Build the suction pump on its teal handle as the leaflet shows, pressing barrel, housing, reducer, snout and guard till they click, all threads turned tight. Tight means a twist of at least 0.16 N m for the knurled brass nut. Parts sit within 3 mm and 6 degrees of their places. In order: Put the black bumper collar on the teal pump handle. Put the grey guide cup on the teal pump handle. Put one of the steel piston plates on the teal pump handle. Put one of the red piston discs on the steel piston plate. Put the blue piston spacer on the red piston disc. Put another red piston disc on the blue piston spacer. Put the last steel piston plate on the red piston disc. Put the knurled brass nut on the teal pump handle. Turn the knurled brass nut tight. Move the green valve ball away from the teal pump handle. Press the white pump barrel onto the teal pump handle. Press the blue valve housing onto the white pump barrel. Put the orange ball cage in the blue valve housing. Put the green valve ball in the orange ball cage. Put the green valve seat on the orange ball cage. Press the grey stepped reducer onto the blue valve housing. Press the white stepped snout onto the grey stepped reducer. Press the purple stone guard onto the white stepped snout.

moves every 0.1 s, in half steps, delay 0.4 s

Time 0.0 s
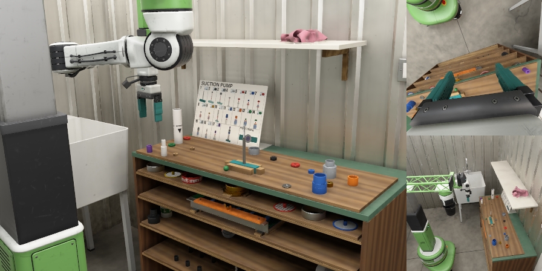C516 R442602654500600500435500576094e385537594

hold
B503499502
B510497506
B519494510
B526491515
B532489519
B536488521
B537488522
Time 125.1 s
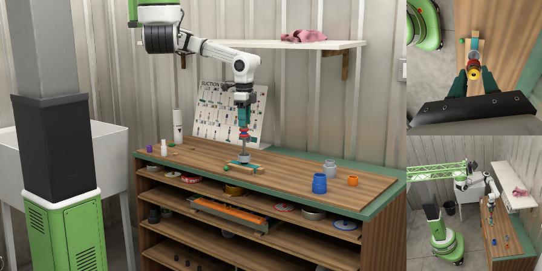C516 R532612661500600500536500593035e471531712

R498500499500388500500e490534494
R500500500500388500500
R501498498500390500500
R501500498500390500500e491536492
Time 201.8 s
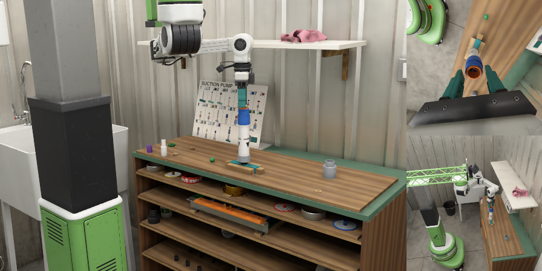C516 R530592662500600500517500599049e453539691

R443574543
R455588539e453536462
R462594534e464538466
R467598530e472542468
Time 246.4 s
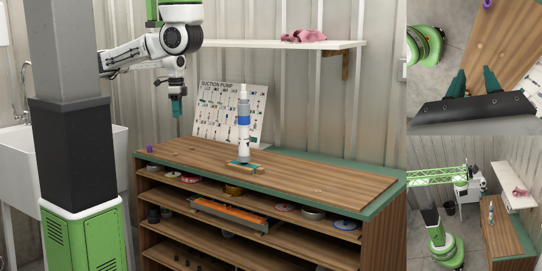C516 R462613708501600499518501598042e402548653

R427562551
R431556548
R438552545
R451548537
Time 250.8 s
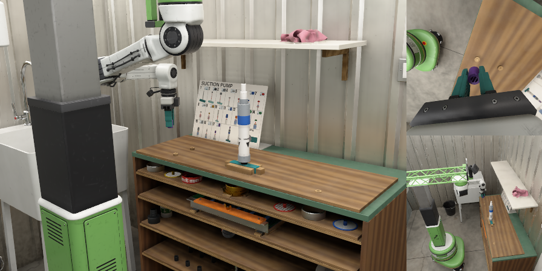C516 R457622712500600501517499599024e403554650

R574430450e522468542
R574428450e526464547
R572428451e532468548
R572428451e537466551
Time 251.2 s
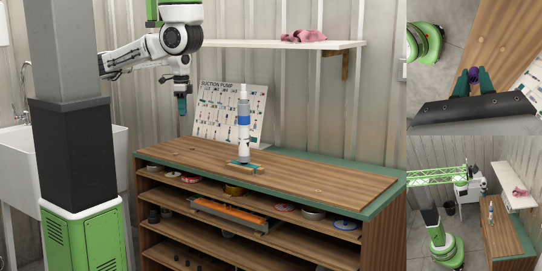C516 R472607702500600500516500599024e404549654

R572430451500498500500e548454557
R573430449e556452559
R573430449e568478559
R575432449498500499500e581502560
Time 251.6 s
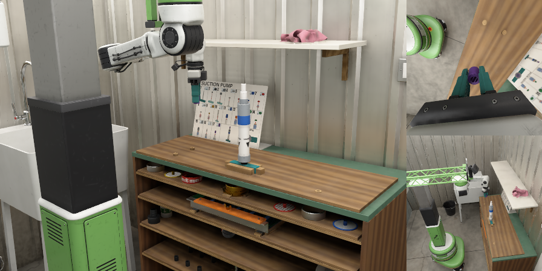C516 R487592692500600500516500599024e409543663

R576436447e594510561
R579442446e604500559
R580450444500498500500e613498555
R576458447e609488546
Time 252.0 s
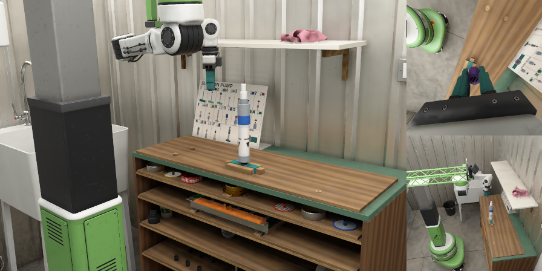C516 R502577681500600501515499599024e420535675

R573470449e608496536
R563484458498500499500
R549502466
R532514477e534498508
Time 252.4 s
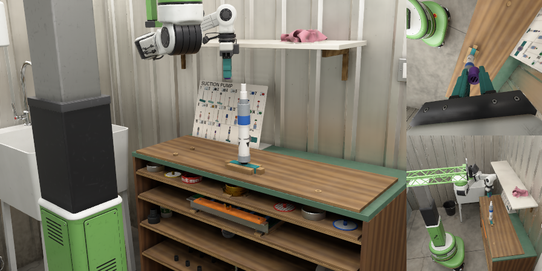C516 R519565670500600501514500599024e441535688

R516526488e508498502
R505526496e494502499
hold
hold
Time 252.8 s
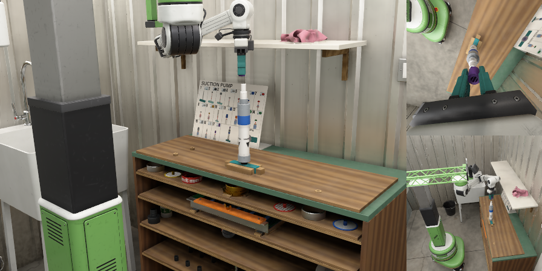C516 R531563662500600500514500599024e460534693

hold
R496504500
R494510499
R497516498e492502498
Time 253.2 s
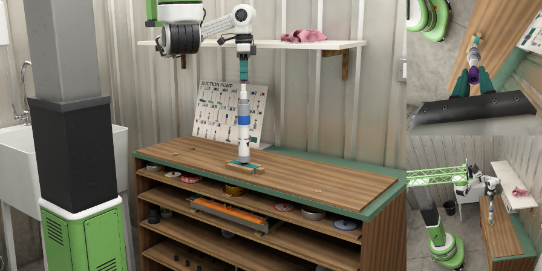C516 R532567661500600500514500599024e461534694

R498522499e489498499
R500528500e489500499
R500530500e489498499
R500528500e492500498
R500526500e492508498
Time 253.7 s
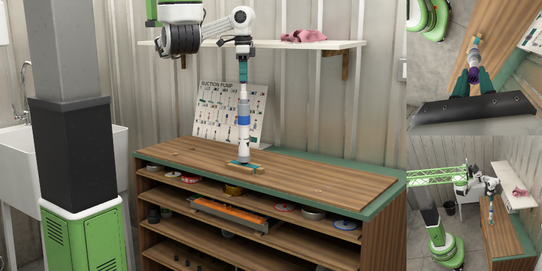C516 R531569661500600500514500599024e459535693

R500520500e494502499
R500516500e496492500
R500516500e496498500
R500518500e497506498
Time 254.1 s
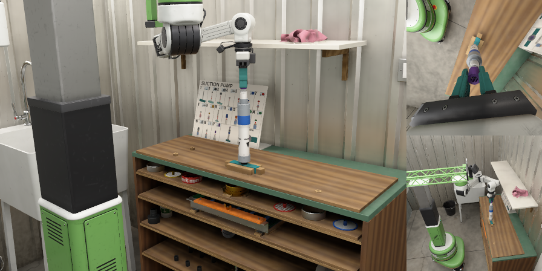C516 R531575661500600500514500599024e457535693

hold
hold
R500512500e501518498
R500504500e505518499
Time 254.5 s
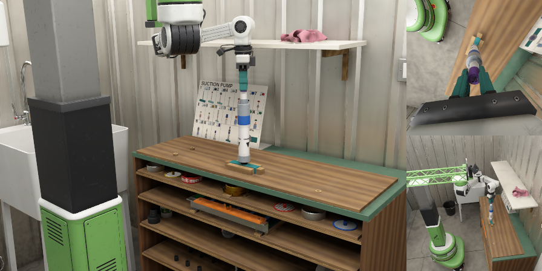C516 R531577661500600500514500599024e457533693

R500494500e504510500
R498484499
R498482499
hold
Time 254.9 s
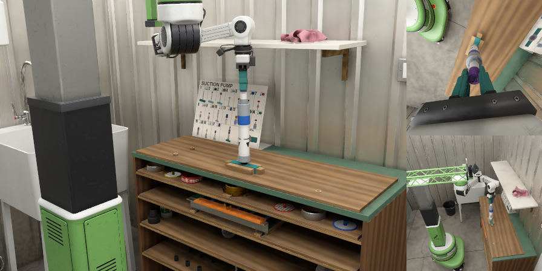C516 R531577661500600500514500599024e456534693

hold
hold
R501508498
R501516498
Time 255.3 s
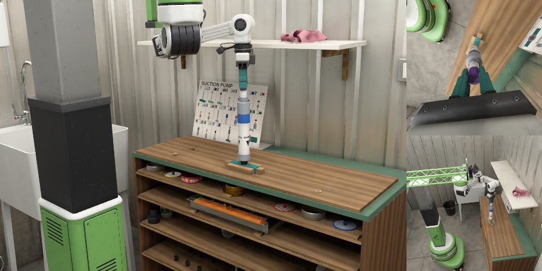C516 R531575661500600500514500599024e457535693

R500512500
hold
hold
hold
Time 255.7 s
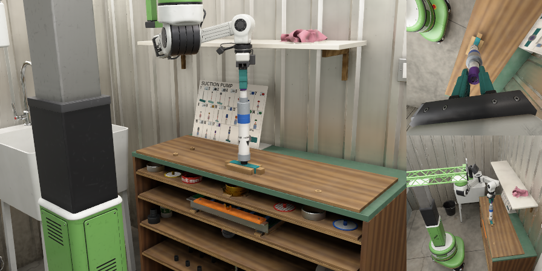C516 R531576661500600500514500599024e457535693

R500500500500500500514
hold
hold
hold
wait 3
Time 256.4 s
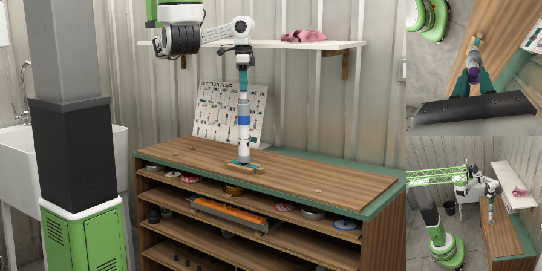C516 R531577661500600500514500599024e457536693

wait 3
R500476500e506496501
R500452500e514492503
R497446501e512494502
R490454506e502496501
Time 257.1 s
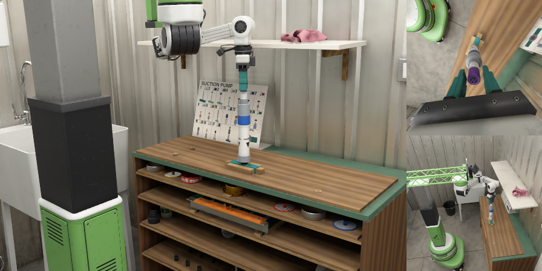C516 R531577661500600500514500599038e457536693

R477472517e475496495
R461492528
R448500539
R439506546e424508473
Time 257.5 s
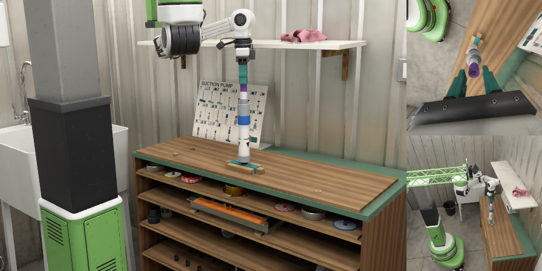C516 R531570661500600500514500599038e459535693

R438508548e421496469
R443510543e424496468
R452512535e441502471
R464514528e452496475
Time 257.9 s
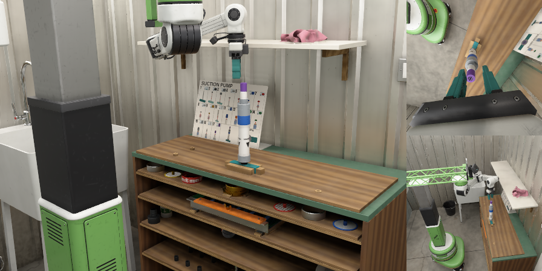C516 R524567667500600500514500599038e450536691

R478510518e474490485
hold
hold
hold
